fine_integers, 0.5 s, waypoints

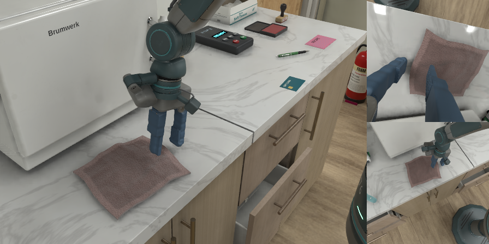R 619 26 36, 10 16 -98, 54 82 19, 47. Camera 390 641 557, 22 -79 -57, -96 -26 0
61909,2591,3571,8821,29497,2848,4742

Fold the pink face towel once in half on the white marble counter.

62640,2327,1516,8693,29556,2844,4742
